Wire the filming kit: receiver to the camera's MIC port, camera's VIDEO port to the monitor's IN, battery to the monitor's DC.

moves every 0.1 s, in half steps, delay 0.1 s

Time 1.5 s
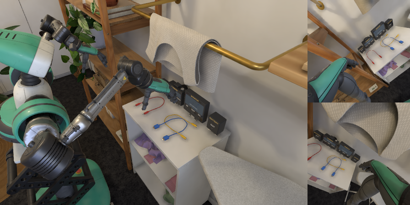C541 R502631404500600499587500549096t515488623i521606624m504606625r487607622l472604602e430611331 L423637483500600500413500451096t515512623i521394624m504394625r487393622l472396602e356604542

hold
Rm500498500
Ri498500500m500481499r500489501l500498501
Ri496500500m500456485r500458494l502476507
Ri495500500m502444462r502436467l506446496
Rm502458456r503448447l507438468
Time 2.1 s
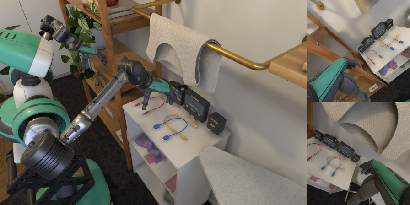C541 R502631404500600499587500549087t515488623i518605624m504574618r487579621l473590608e430611331 L423637483500600500413500451096t515512623i521394624m504394625r487393622l472396602e356604542

Ri498500500m502481468r502475456l504461454
Rl502488462
Rm500499493
Ri499499500m500500495r500501495l501501494
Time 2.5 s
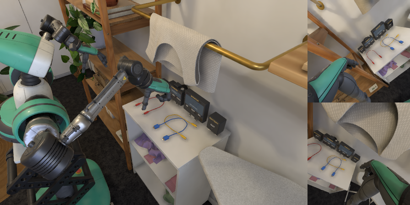C541 R502631404500600499587500549072t515488623i516605624m506543579r490539571l478539563e430611331 L423637483500600500413500451096t515512623i521394624m504394625r487393622l472396602e356604542

R498502500t500506501i499494501 L496498501
R494504501t500511501i500489501l500500499 L493494504498502500500
R485516505504500501500t500512501i500486498 L476482513494504499500
R470530513507500503500t500511499i500487493 L456468524487508499500
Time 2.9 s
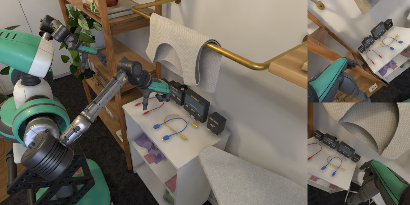C541 R501632405500600500587500549059t515496624i515596625m506544574r490540567l479539560e430612330 L422636484500600499412499452096t515512623i521394624m504394625r487393622l472396602e355604542

R456546516510500506500t500511494i500487486 L436454535484512500500
R445558520512500508500t500513486i501488485 L422446544480514502500
R445562520512500508500t500511484i501489490 L414442546482514500500
R453552519510500506500t501509488i502490496 L409444544485514495500
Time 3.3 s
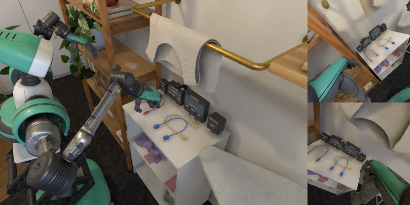C541 R492641408496600506587500549037t515509619i515580612m506544574r490540567l479539560e431624326 L410628490500599488409495458096t515512623i521394624m504394625r487393622l472396602e340612549

R468536513507500505500t501510494i501492499 L404454539492512490500
R483520506t501508498i500497499 L397466533500508482500
R492508502t500508498i501491497m500500499r500500498l500500499 L390474528505504476500
Rt500499500i500499500m501500500r500500499l501500500 L385476527510502471500
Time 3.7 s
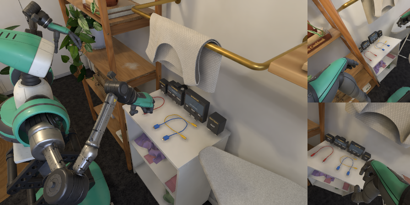C541 R485649411493599512587500549020t517521607i517570608m506544574r490540567l479539560e434642325 L390618499508598481406501466096t515512623i521394624m504394625r487393622l472396602e319624550

Rt501500500 L387478525512502469500
Rt501501500i500502501m500500501l500500501 L387480525512502469500
Rt501510497i502491496m500500498r500500499l500500499 L387482525512502469500e421586450
Rt500502500i500501500m499500500r500500501l500500501 L389480524512502469500e424582435
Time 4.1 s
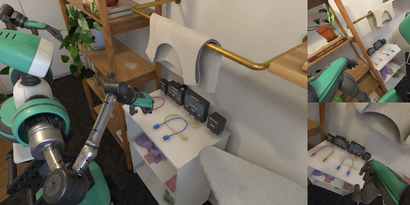C541 R485650411493599512587500549016t517524606i517568607m507543574r490540566l479539560e434642325 L363612505533594489409528468096t515512623i521394624m504394625r487393622l472396602e299641544

Rl501500500 L396480523510500471500e441572437
Rr500500501l500500501 L410484520509500476500e459558445
R500498500 L437488514507502484500e473540461
L467494509502502491500e487520478
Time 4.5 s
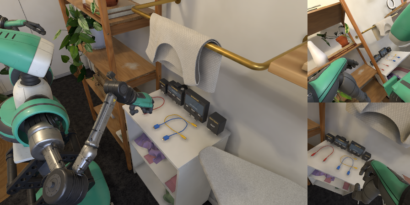C541 R485650411493599512587500549015t517526606i517569607m506543574r490540566l479539560e434642325 L343608510551586496417548471096t515512623i521394624m504394625r487393622l472396602e286658531

L487498505e499506496
Le502498502
L500498500
hold
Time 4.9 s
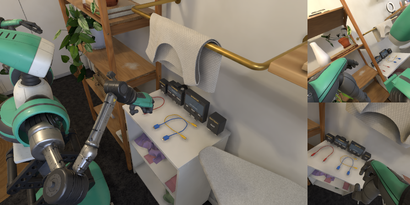C541 R485649411493599512587500549016t517526606i517569607m506543574r490540566l478539560e434642325 L340608511553585496418550472096t515512623i521394624m504394625r487393622l472396602e284661528

hold
B503501499
B511502495
B521504490
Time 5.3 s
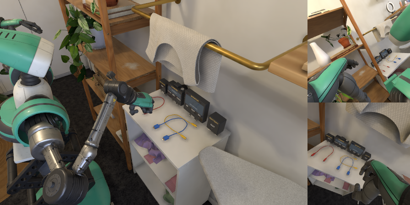C541 R485649411494599512587500549016t517526606i517569607m506543574r490540566l478539560e435642326 L340608511553585496418550472096t515512623i521394624m504394625r487393622l472396602e285660529

B529506486
B535507484
B537508484
B535507484
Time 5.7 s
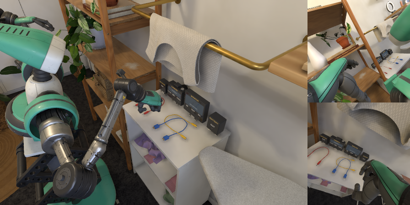C541 R495650414494599512589500545016t517525606i517569607m506543574r490540566l478539560e440642330 L355608520553585493417550476096t515512623i521394624m504394625r487393622l472396602e298660539

B530506486
B522504490
B512503495
hold
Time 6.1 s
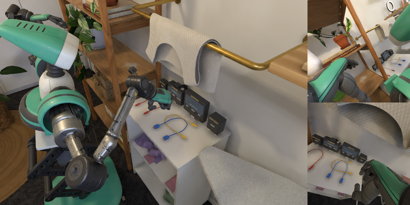C541 R504650417494599512591500542016t517525606i517569607m506543574r490540566l478539560e446642335 L367608528552585491416550478096t515512623i521394624m504394625r487393622l472396602e313660549

hold
hold
hold
hold
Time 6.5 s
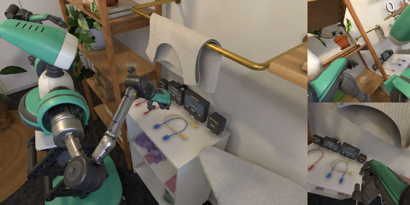C541 R503649417495599512591500542016t517525606i517569607m506543574r490540566l478539560e446642336 L367608528553585492416550479096t515512623i521394624m504394625r487393622l472396602e313660550

hold
hold
hold
hold
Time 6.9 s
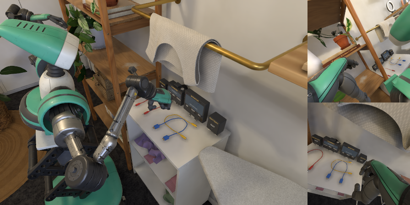C541 R504650417494599512591500542016t517525606i517569607m506543574r490540566l478539560e446642336 L367608528552585491416550479096t515512623i521394624m504394625r487393622l472396602e314660550

hold
hold
R500504500500498502500
R502510502503494505500
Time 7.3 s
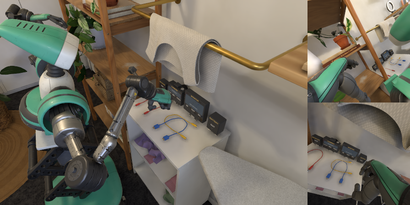C541 R504650417494599512591500542016t517525606i517569607m506543574r490540566l478539560e446642336 L367608528552585491416550479096t515512623i521394624m504394625r487393622l472396602e314660550

R505520503504490509500e507518505
R506528507505486511500e512530508
R505534511507480513500e515538511
R502542520510476516500e518542515
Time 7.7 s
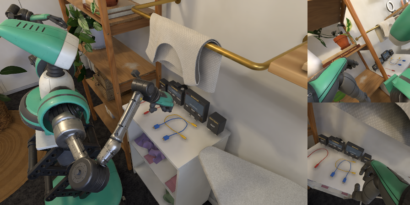C541 R504654418486598515587505550016t517525606i517569607m506543574r490540566l478539560e448646337 L367608528552585491416550479096t515512623i521394624m504394625r487393622l472396602e314660550

R501548531512470518500e523548522
R499550541512464516500e531548530
R496552554514458515500e535546537
R490552568516454515500e541544546
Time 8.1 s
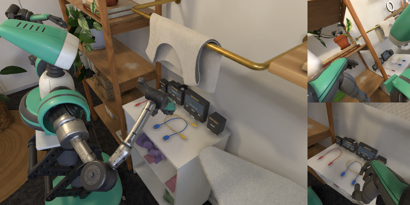C541 R503665426470594517571510570016t517525606i517569607m506543574r490540566l478539560e453656341 L367608528552585492416550479096t515512623i521394624m504394625r487393622l472396602e314660550

R483550580515450513500e545538554
R475550590515446511500e546534562
R468544597516442507500e548524567
R460540599515442505500e546514572
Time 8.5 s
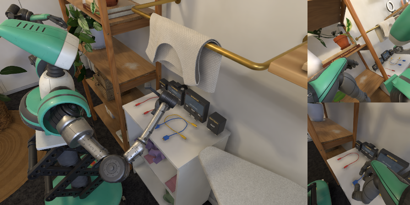C541 R499676443455588512537507593016t517525606i517569607m506543574r490540566l478539560e463664353 L367608528552585492416550479096t515512623i521394624m504394625r487393622l472396602e314660550

R456538598513442501500e544506572
R451534595510444500500e543496576
R451534586510446498500e539488577
R454530578507450494500e534480572
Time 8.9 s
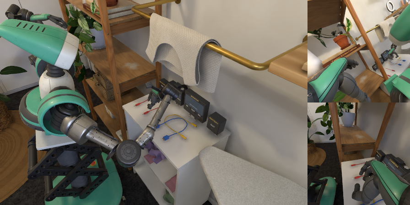C541 R488684464451587498494499600016t517525606i517569607m506543574r490540566l478539560e473666370 L367608528552585492416550479096t515512623i521394624m504394625r487393622l472396602e314660550

R455528567505454493500e530476569
R461526556503458493500e522476563
R469524544503464493500e518470555
R475522534500470492500e514470546
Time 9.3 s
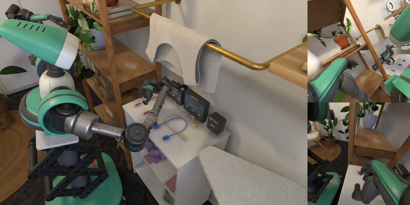C541 R480690477457589485461497592016t517525606i517569607m506543574r490540566l478539560e480661386 L367608528552585492416550479096t515512623i521394624m504394625r487393622l472396602e314660550

R481518525498476492500e509474539
R485514518499482494500e505480532
R490510512501488496500e505484521
R495506507502492498500
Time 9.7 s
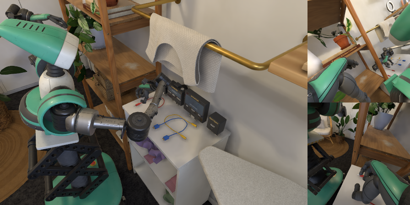C541 R476694482465591478446500584016t517525606i517569607m506543574r490540566l478539560e482655395 L367608528552585491416550479096t515512623i521394624m504394625r487393622l472396602e313660550

R498500502500496498500
R500500500
hold
hold
R499502504
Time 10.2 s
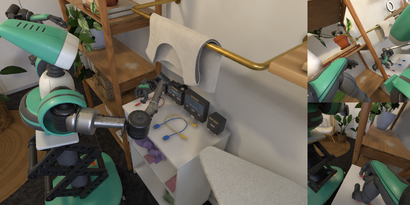C541 R476695482467591477443500582016t517525606i517569607m506543574r490540566l478539560e482654397 L367608528552585491416550479096t515512623i521394624m504394625r487393622l472396602e314660550

R497508513
R493524532
R489538554
R488552566
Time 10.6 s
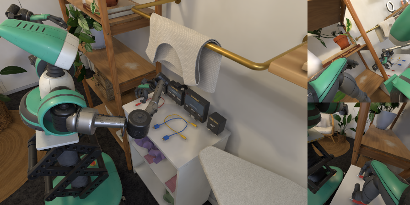C541 R475697486466591477443500582016t517525606i517569607m506543574r490540566l478539560e482655400 L367608528552585492416550479096t515512623i521394624m504394625r487393622l472396602e314660550

R486558569e488520566
R490556549e488518550
R494546528e490516529
R498530511
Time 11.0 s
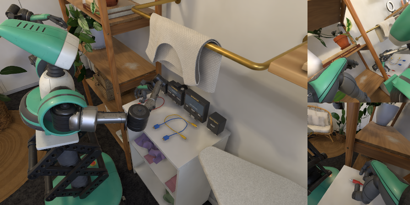C541 R473709499466591476443500582016t517525606i517569607m506543574r490540566l478539560e480660413 L367608528552585491416550479096t515512623i521394624m504394625r487393622l472396602e314660550

R498514502
hold
R500500500
hold
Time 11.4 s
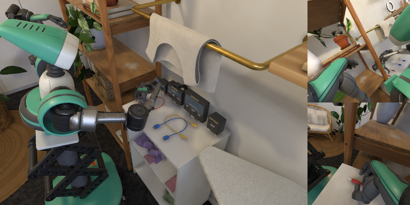C541 R472713500467591477443500582016t517525606i517569607m506543574r490540566l478539560e479662415 L367608528552585491416550479096t515512623i521394624m504394625r487393622l472396602e314660550

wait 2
R500500500
R500504498500496500500
R498508498500494500500
R498510498
R498510500
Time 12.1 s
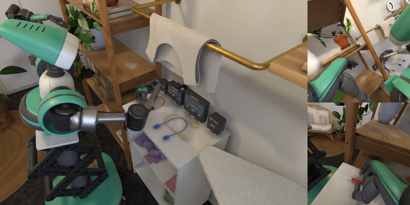C541 R472714500467591476441500581016t517525606i517569607m506543574r490540566l478539560e479662416 L367608528552585491416550479096t515512623i521394624m504394625r487393622l472396602e314660550

R500510500
R500510500
R500510500
R500510500
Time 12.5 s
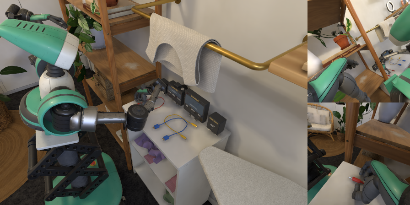C541 R472717500467591476441500581016t517525606i517569607m506543574r490540566l478539560e478663416 L367608528552585491416550479096t515512623i521394624m504394625r487393622l472396602e314660550

R500510500
R500510500
R500510500
R500512498
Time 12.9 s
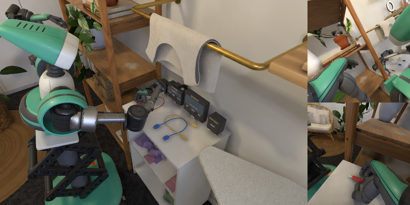C541 R472719500467591476441500581016t518526606i517569607m506543574r490540566l478539560e478664417 L367608528552585491416550479096t515512623i521394624m504394625r487393622l472396602e314660550

R500498498
Ri500499501
R500500500
hold
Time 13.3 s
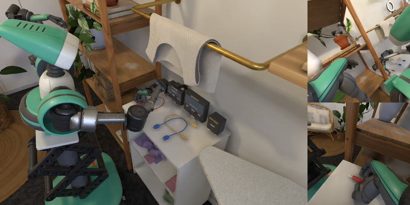C541 R472718500467591476441500581016t518525606i517569608m506543574r490540566l478539560e478664416 L367608528552585491416550479096t515512623i521394624m504394625r487393622l472396602e314660550

hold
Rt499500500
Rt500505500i500495500
hold
Ri500495500
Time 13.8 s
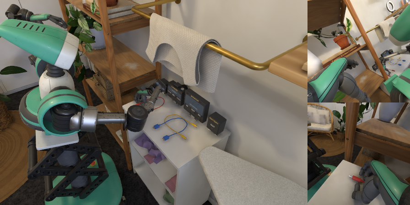C541 R472718500467591476441500581015t517525606i517568608m506543574r490540566l478539560e478664417 L367608528552585491416550479096t515512623i521394624m504394625r487393622l472396602e314660550

Ri501495500
Ri501495500
Rt500502500i501495500
Rt500503500i500495500
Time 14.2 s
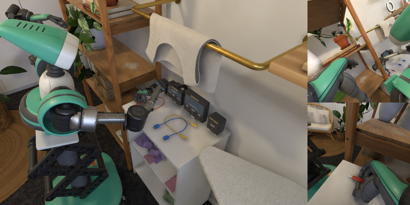C541 R472718500467591476441500581007t518530606i518561608m506543574r490540566l478539560e478664416 L367608528552585491416550479096t515512623i521394624m504394625r487393622l472396602e314660550

Rt500504500i500495500
Rt500504500i500495500
Rt500499500i500499500
Rt500501499i501497498r500500499l501500499
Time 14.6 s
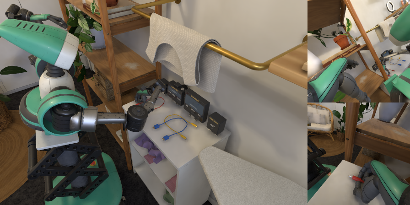C541 R472718500467591476441500581002t518533607i518557608m506543574r490540566l478539560e478664416 L367608528552585491416550479096t515512623i521394624m504394625r487393622l472396602e314660550

Rt500504497i501495496m500500497r500500497l501500497
Rt500506497i501494496
Rt500504498i500496498m501500497r500500497l501500497
Rt500502499m500500497r500500497l501500497
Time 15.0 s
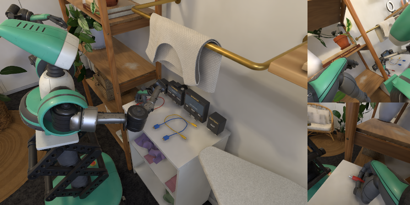C541 R472719500467591476441500581001t518534606i519556607m506543572r490540564l479539558e478664416 L367608528552585491416550479096t515512623i521394624m504394625r487393622l472396602e314660550

Ri500497500m500500497r500500497
Rm500500497r500500497l500500498
Rm500500497r500501498l500501498
Ri501497498m500501498
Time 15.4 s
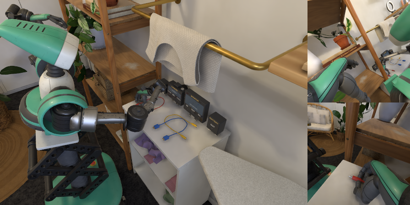C541 R472718500467591476441500581001t518534606i518556608m506543568r490540561l479539555e478664416 L367608528552585491416550479096t515512623i521394624m504394625r487393622l472396602e314660550

R500498500t500504498i501495497l500501499
R500494500i501494497m500501498r500501498l500501499
R500486500500504500500t500505498i501493497m500501498l500501498
R504474499500510500500m500500497r500501498
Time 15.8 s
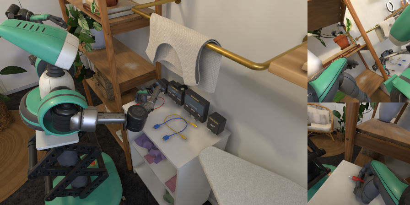C541 R472718500467591476441500581001t518534606i519556608m506544566r490541559l479541553e478664416 L367608528552585491416550479096t515512623i521394624m504394625r487393622l472396602e314660550

R511466495500522500500t501505498m500500498
R519468494500542500500r499501499
R527476492500560500500e514488423
R530480489500570502500e510484414
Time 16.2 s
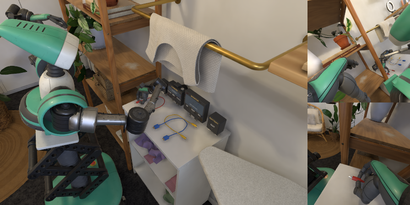C541 R474712500464591482457501590001t518534606i519555608m506545563r490542557l478541552e480662409 L367608528552585491416550479096t515512623i521394624m504394625r487393622l472396602e314660550

R532482489500574502500r500501499e504480415
R533482491500576500500t500506497i501493496e501474422
R533484491500576500500t501507496i502492495e499468431
R532486489500576500500t501509496i502491495
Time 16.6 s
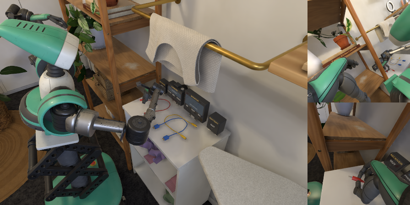C541 R481708498459591503510501600001t518534606i519555608m506545563r490543556l478541551e481658391 L367608528552585491416550479096t515512623i521394624m504394625r487393622l472396602e314660550

R530482489500578500500t501510495i502490494
R528484490500578500500t501511494i501489493
R528488490500578500500t502512494i502488493
R528494490500578500500i501488492
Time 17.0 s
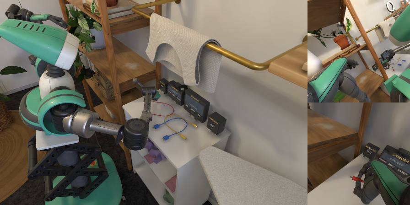C541 R488705497468591525562501579001t518534606i520555608m506545563r490543556l478541551e481651381 L367608528552585491416550479096t515512623i521394624m504394625r487393622l472396602e314660550

R528498490500578500500t503513493i498489493
R526504490500578500500
R524508489500578500500e505518540
R522510487500578500500e507516552
